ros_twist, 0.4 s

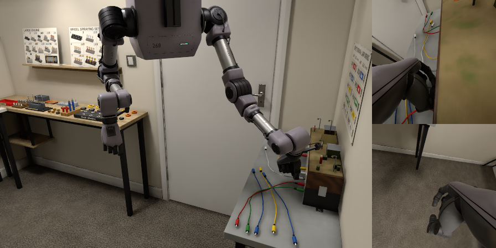R 89 -282 137, -49 -4 -87, 87 1 -49, 10, tips 15 29 108, 22 64 109, 5 44 74, -11 40 66, -27 38 60. L 473 374 32, 26 6 -96, 92 -32 23, 0, tips 14 -37 108, 21 -52 110, 5 -45 64, -12 -43 56, -28 -40 51. Base. Camera 1173 -399 646, -86 36 -35, 39 92 -3

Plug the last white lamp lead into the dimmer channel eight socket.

right_twist: {linear: {x: 0.000, y: 0.000, z: 0.000}, angular: {x: 0.00, y: 0.00, z: 0.00}}
right_gripper: {position: 0.010}
right_thumb: {thumb_x: 0.000, thumb_y: 0.000, thumb_z: 0.000}
right_index: {index_x: 0.000, index_y: 0.000, index_z: 0.000}
right_middle: {middle_x: 0.000, middle_y: 0.000, middle_z: 0.000}
right_ring: {ring_x: 0.000, ring_y: 0.000, ring_z: 0.000}
right_little: {little_x: 0.000, little_y: 0.000, little_z: 0.000}
left_twist: {linear: {x: 0.006, y: 0.003, z: 0.002}, angular: {x: 0.00, y: 0.00, z: 0.00}}
left_gripper: {position: 0.000}
left_thumb: {thumb_x: 0.002, thumb_y: -0.009, thumb_z: -0.003}
left_index: {index_x: 0.001, index_y: 0.006, index_z: -0.004}
left_middle: {middle_x: 0.000, middle_y: 0.000, middle_z: 0.000}
left_ring: {ring_x: 0.000, ring_y: 0.000, ring_z: 0.000}
left_little: {little_x: 0.000, little_y: 0.000, little_z: 0.000}
cmd_vel: {linear: {x: 0.000, y: 0.000}, angular: {z: 0.000}}
